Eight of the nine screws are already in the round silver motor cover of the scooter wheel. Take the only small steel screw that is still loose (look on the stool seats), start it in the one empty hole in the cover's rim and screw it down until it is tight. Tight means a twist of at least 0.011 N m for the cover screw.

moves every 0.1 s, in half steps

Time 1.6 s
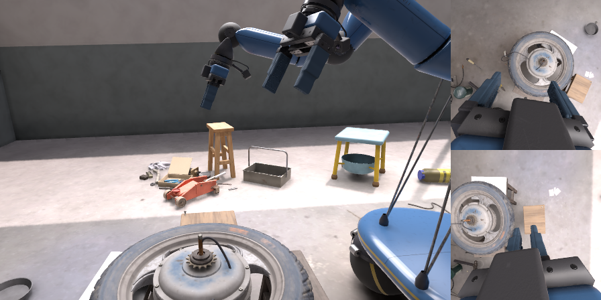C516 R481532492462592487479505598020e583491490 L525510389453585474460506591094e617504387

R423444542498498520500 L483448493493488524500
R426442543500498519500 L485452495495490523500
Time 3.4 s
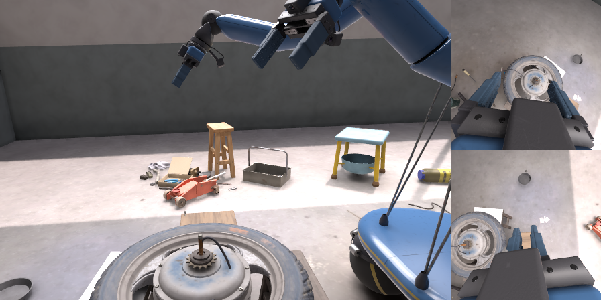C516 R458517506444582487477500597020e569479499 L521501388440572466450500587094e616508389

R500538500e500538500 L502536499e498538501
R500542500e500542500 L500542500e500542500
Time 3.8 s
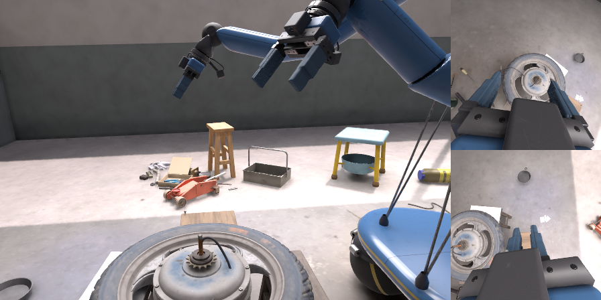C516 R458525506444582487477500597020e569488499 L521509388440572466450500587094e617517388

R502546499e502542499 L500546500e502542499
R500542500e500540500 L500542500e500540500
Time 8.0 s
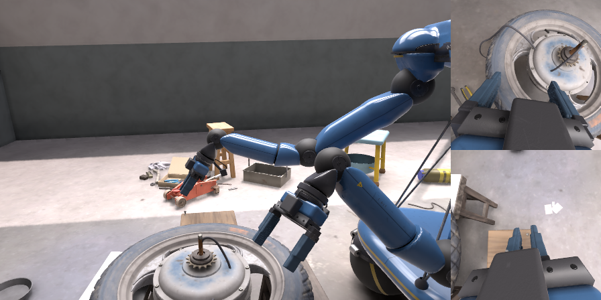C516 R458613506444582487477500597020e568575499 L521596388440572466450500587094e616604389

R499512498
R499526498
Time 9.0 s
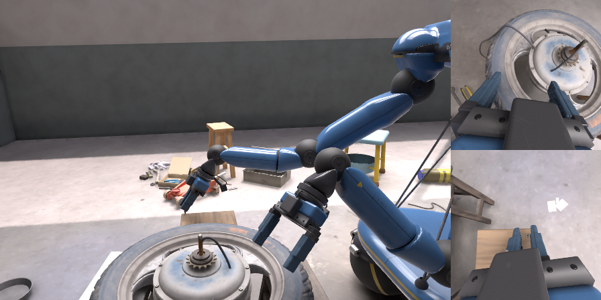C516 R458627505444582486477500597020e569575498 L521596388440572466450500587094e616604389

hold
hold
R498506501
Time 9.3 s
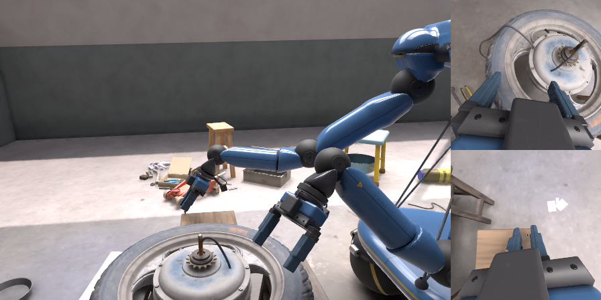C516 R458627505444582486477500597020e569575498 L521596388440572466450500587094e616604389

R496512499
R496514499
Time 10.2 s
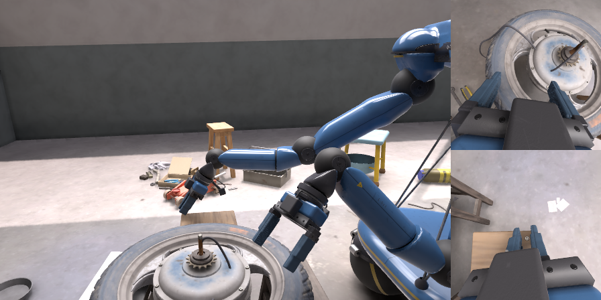C516 R456631505444582486477500597020e567572499 L521596388440572466450500587094e616604389

hold
R500500500500500500500
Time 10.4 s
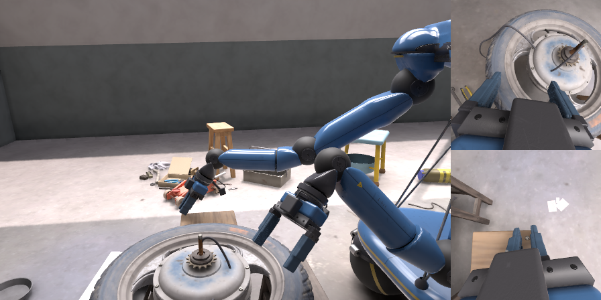C516 R456631505444582487477500597020e567573498 L521596388440572466450500587094e616604389

hold
hold
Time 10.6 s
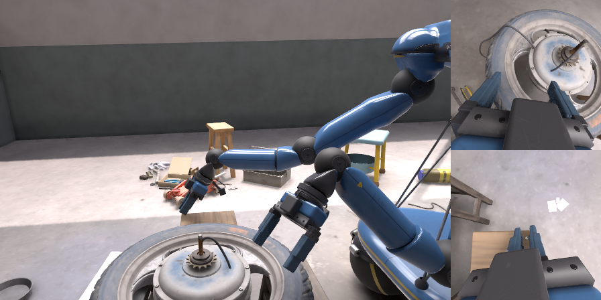C516 R456631505444582487477500597009e567572498 L521596388440572466450500587094e616604389

hold
hold
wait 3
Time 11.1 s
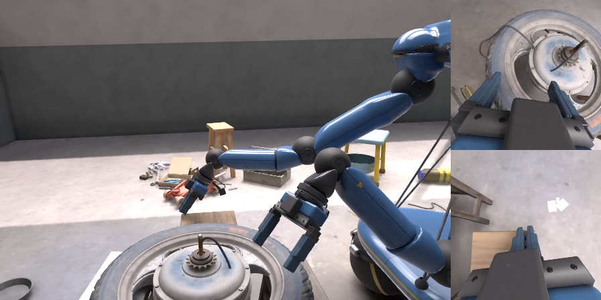C516 R456631505444582487477500597008e567572498 L521596388440572466450500587094e616604389

R500486500
R501470497
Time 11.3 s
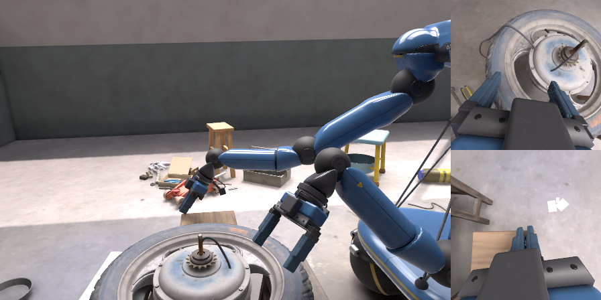C516 R456630505444582487477500597008e567573498 L521596388440572466450500587094e616604389

R507454483500494500500
R510442469500484500500
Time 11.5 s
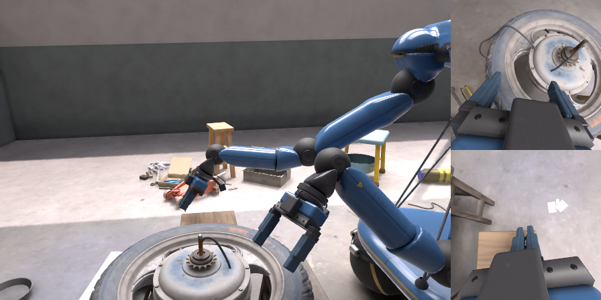C516 R457625504444582486475500597008e568574498 L521596388440572466450500587094e616604389

R513434457500468500500
R518432447500454500500
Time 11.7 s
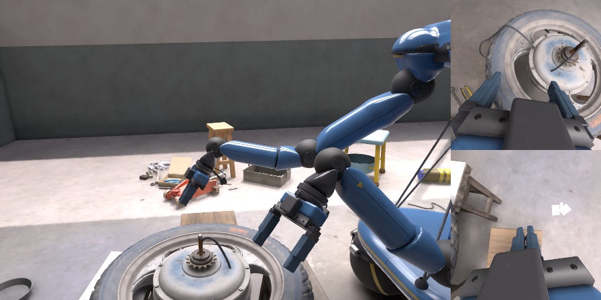C516 R458618499446582480465500594008e568575497 L521596388440572466450500587094e616604389

R521430438500450500500
R524430428500450500500
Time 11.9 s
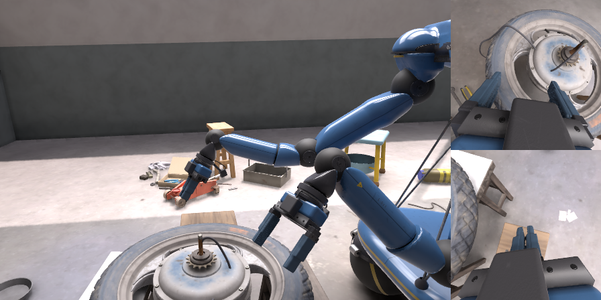C516 R460610493451582471448499585008e568574497 L521596388440572466450500587094e616604389

R529440418499450498500
R532452408499452498500
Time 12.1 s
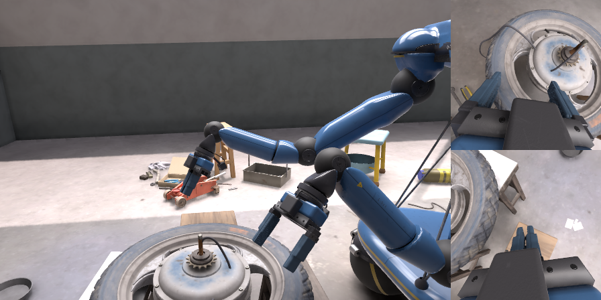C516 R464604484457582462433499574008e566572495 L521596388440572466450500587094e616604389

R534470403498456501500
R535484401498460501500
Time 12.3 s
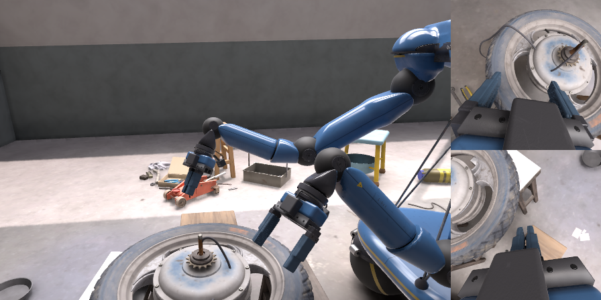C516 R467600473464582455422499562008e565572492 L521596388440572466450500587094e616604389

R535494401499464498500
R535498401499466498500
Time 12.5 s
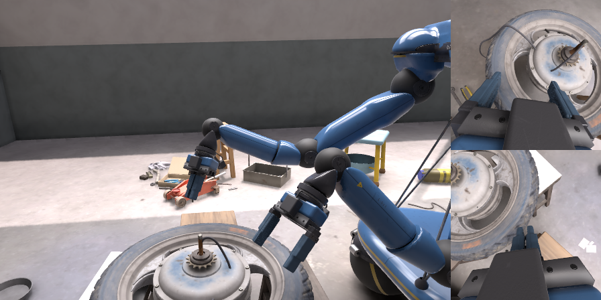C516 R471599463471582451414500551008e565572488 L521596388440572466450500587094e616604389

R535500401500468500500
R534500403500468500500
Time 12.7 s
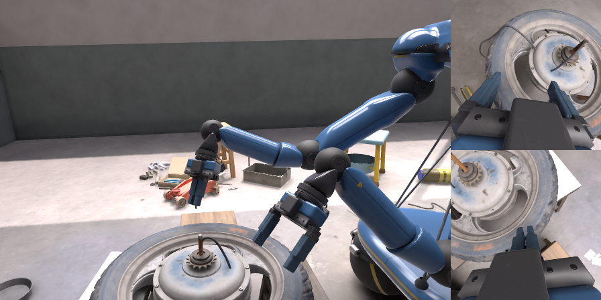C516 R475599452477582448408500540008e566572484 L521596388440572466450500587094e616604389

R533500406500468500500
R531500413498468501500
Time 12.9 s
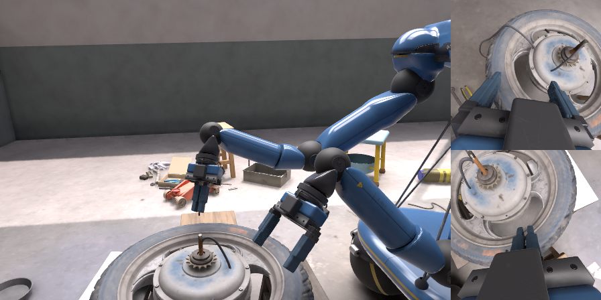C516 R479599441484582445404500528008e565572479 L521596388440572466450500587094e616604389

R529502426500468500500
R525506438500470500500
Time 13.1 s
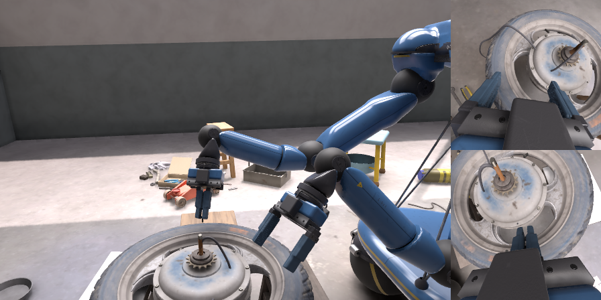C516 R482600433491582444401500516008e565570476 L521596388440572466450500587094e616604389

R518514449500482500500
R513522459500494500500
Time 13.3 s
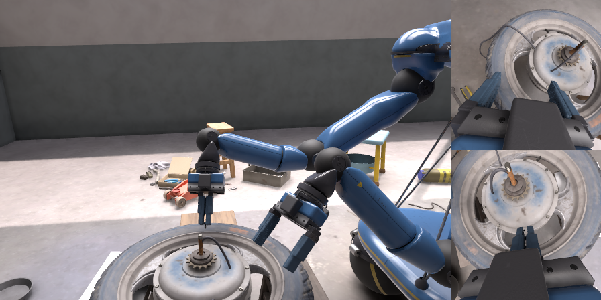C516 R484601428495582443400500509008e564569473 L521596388440572466450500587094e616604389

R508528476
R503528490
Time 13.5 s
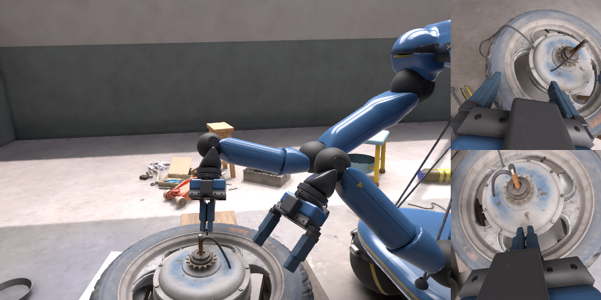C516 R485604424496582443400500507008e565570471 L521596388440572466450500587094e616604389

R501522496
R502514499
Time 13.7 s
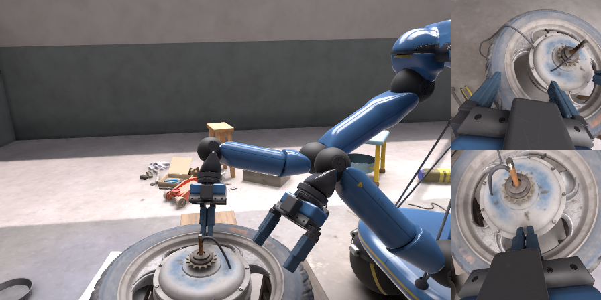C516 R485607423495582443400500508008e566571471 L521596388440572466450500587094e616604389

hold
hold
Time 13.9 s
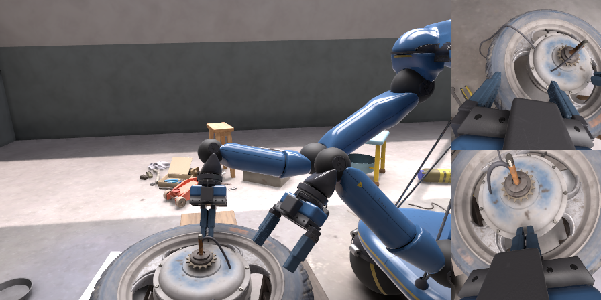C516 R485608423495582443400500508008e566571471 L521596388440572466450500587094e616604389

hold
R500500500
hold
R500502500
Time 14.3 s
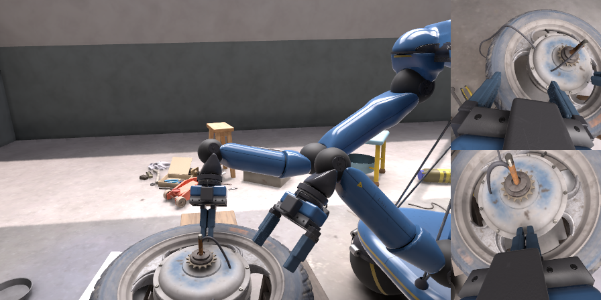C516 R485608423495582443400500508008e566571471 L521596388440572466450500587094e616604389

R499504498
R501504497
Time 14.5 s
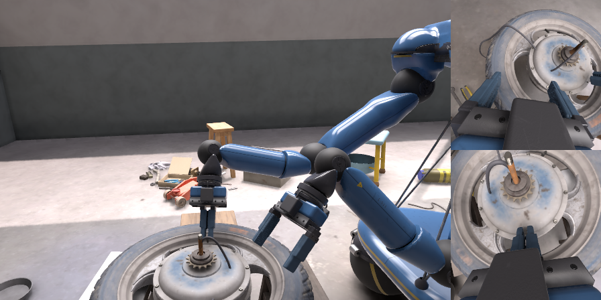C516 R485608423495582443400500508008e566571471 L521596388440572466450500587094e616604389

R502504499
R502506499
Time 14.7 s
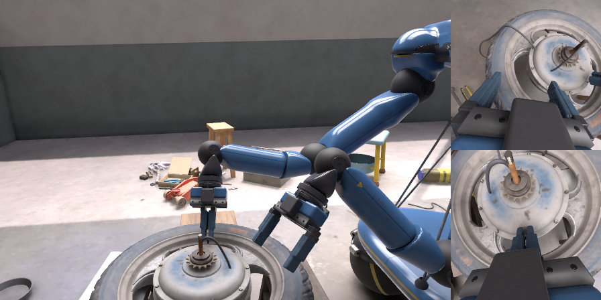C516 R486609423495582443400500508008e566571471 L521596388440572466450500587094e616604389

R500506500
R500506500
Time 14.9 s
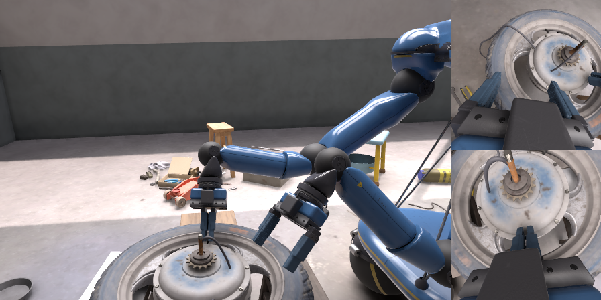C516 R486610423495582443400500508008e566572471 L521596388440572466450500587094e616604389

R500506500
R500506500
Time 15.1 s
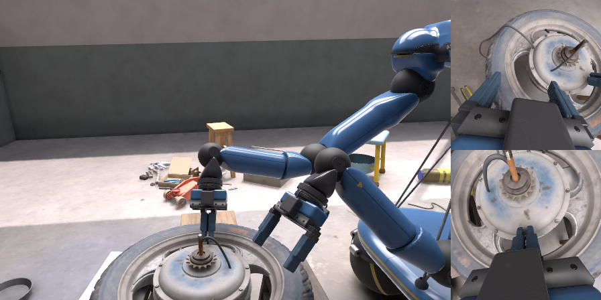C516 R486610423495582443400500508008e566572471 L521596388440572466450500587094e616604389

R500506500
R500506500
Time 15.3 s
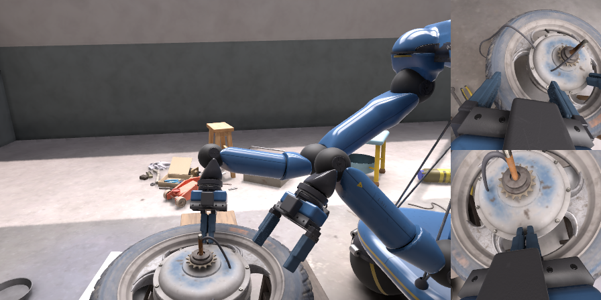C516 R486611423495582443400500508008e566572471 L521596388440572466450500587094e616604389

R500506500
hold
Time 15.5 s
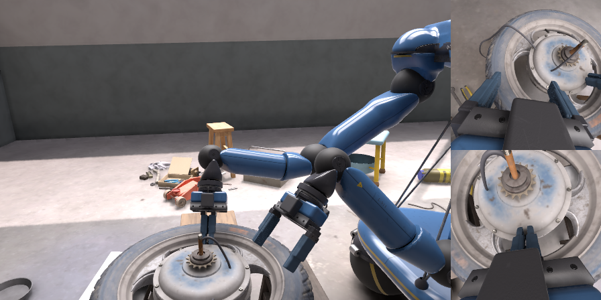C516 R486612423495582443400500508008e566572471 L521596388440572466450500587094e616604389

hold
R500498500
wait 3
R500500500500500500510
